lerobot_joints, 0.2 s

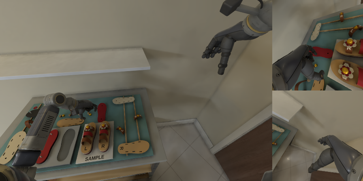R joints 47 99 -37 90 72 -115 34, 484 -256 481, 0 0 -100, 100 0 0, 96, tips 15 -12 123, 21 106 124, 4 106 125, -13 107 122, -28 104 102. L joints 68 45 -63 87 61 -79 -33, 498 324 87, -7 1 -100, -83 56 6, 43, tips 15 -7 119, 15 -87 120, 6 -43 74, -10 -40 66, -22 -39 60. Torso joints 601. Base. Camera 116 5 668, 73 4 -68, 5 -100 0
{"right_j1.pos": 46.7, "right_j2.pos": 99.2, "right_j3.pos": -36.6, "right_j4.pos": 89.8, "right_j5.pos": 71.9, "right_j6.pos": -115.1, "right_j7.pos": 33.6, "right_grip.pos": 100, "right_thumb_x.pos": 14.9, "right_thumb_y.pos": -12.0, "right_thumb_z.pos": 123.1, "right_index_x.pos": 21.1, "right_index_y.pos": 105.6, "right_index_z.pos": 124.2, "right_middle_x.pos": 3.9, "right_middle_y.pos": 106.3, "right_middle_z.pos": 125.3, "right_ring_x.pos": -12.6, "right_ring_y.pos": 106.7, "right_ring_z.pos": 121.6, "right_little_x.pos": -28.2, "right_little_y.pos": 104.3, "right_little_z.pos": 102.2, "left_j1.pos": 68.3, "left_j2.pos": 45.2, "left_j3.pos": -63.2, "left_j4.pos": 86.5, "left_j5.pos": 60.9, "left_j6.pos": -78.6, "left_j7.pos": -32.9, "left_grip.pos": 45, "left_thumb_x.pos": 15.5, "left_thumb_y.pos": -6.9, "left_thumb_z.pos": 118.7, "left_index_x.pos": 14.9, "left_index_y.pos": -86.7, "left_index_z.pos": 119.8, "left_middle_x.pos": 6.2, "left_middle_y.pos": -43.3, "left_middle_z.pos": 74.1, "left_ring_x.pos": -9.7, "left_ring_y.pos": -40.0, "left_ring_z.pos": 66.0, "left_little_x.pos": -21.5, "left_little_y.pos": -38.9, "left_little_z.pos": 59.5, "t1.pos": 601.3, "forward.pos": 0.0, "left.pos": 0.0, "turn_left.pos": 0.0}

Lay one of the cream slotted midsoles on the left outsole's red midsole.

{"right_j1.pos": 46.7, "right_j2.pos": 99.2, "right_j3.pos": -36.5, "right_j4.pos": 89.8, "right_j5.pos": 71.9, "right_j6.pos": -115.1, "right_j7.pos": 33.6, "right_grip.pos": 100, "right_thumb_x.pos": 14.9, "right_thumb_y.pos": -12.0, "right_thumb_z.pos": 123.1, "right_index_x.pos": 21.1, "right_index_y.pos": 105.6, "right_index_z.pos": 124.3, "right_middle_x.pos": 3.9, "right_middle_y.pos": 106.3, "right_middle_z.pos": 125.3, "right_ring_x.pos": -12.6, "right_ring_y.pos": 106.7, "right_ring_z.pos": 121.6, "right_little_x.pos": -28.2, "right_little_y.pos": 104.3, "right_little_z.pos": 102.2, "left_j1.pos": 60.6, "left_j2.pos": 45.2, "left_j3.pos": -64.2, "left_j4.pos": 86.3, "left_j5.pos": 51.8, "left_j6.pos": -72.6, "left_j7.pos": -16.9, "left_grip.pos": 45, "left_thumb_x.pos": 15.3, "left_thumb_y.pos": -7.3, "left_thumb_z.pos": 118.2, "left_index_x.pos": 14.9, "left_index_y.pos": -86.6, "left_index_z.pos": 119.8, "left_middle_x.pos": 6.2, "left_middle_y.pos": -43.3, "left_middle_z.pos": 73.9, "left_ring_x.pos": -9.8, "left_ring_y.pos": -40.3, "left_ring_z.pos": 65.7, "left_little_x.pos": -21.0, "left_little_y.pos": -39.0, "left_little_z.pos": 59.5, "t1.pos": 601.2, "forward.pos": 0.0, "left.pos": -0.1, "turn_left.pos": 0.0}
